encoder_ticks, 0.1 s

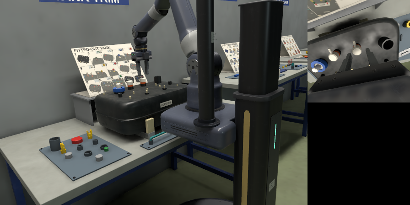R joints 7 33 82 0 66 -7, 523 -60 258, 0 0 -100, 0 -100 0, 44. Torso joints 495. Base. Camera -521 791 447, 73 -64 -26, -67 -74 -7
2132,2419,2976,2046,2795,1963,44,495,0,0,2048

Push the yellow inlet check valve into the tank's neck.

2178,2409,2942,2045,2840,1917,56,495,0,0,2048
